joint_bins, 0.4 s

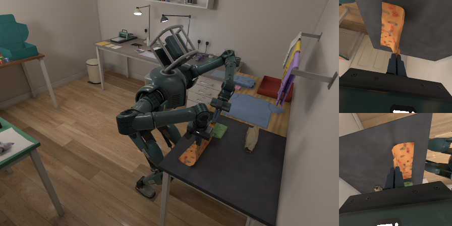R joints 134 69 -119 115 -62 87 133, 380 -280 940, 0 22 -98, -100 0 0, 2. L joints 124 28 -115 113 133 -36 153, 381 -49 935, -1 -64 -77, 100 -1 -1, 2. Torso joints 248. Base. Camera 579 -985 1592, -38 73 -57, 86 50 6

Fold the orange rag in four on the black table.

110 116 121 112 120 110 116 0 108 123 125 109 124 128 111 0 130 128 128 128
